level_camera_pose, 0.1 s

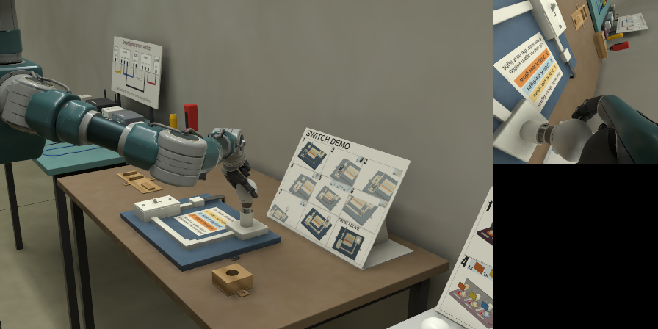R -5 559 1512, 52 82 21, -43 5 90, 70, tips 15 4 124, 23 89 126, 6 89 126, -10 40 66, -22 40 58. Base. Camera 688, 0 31 95, 100 1 0
R499640628552582521457505590070t500500500i500500500m500500500r500500500l500500500 B500500500

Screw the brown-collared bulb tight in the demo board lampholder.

R499640628546588508450519584070l501500501
